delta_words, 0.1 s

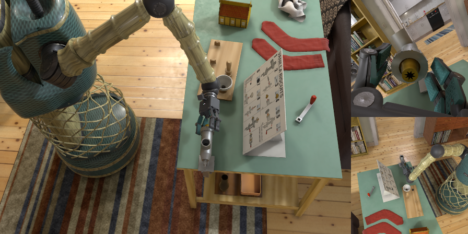R 14 1364 733, -11 0 -99, -67 74 8, 72. Base. Camera 1489, -8 86 51, 100 9 0

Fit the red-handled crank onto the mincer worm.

R left 1 up 1 away 2 tipaway 0 B500500500
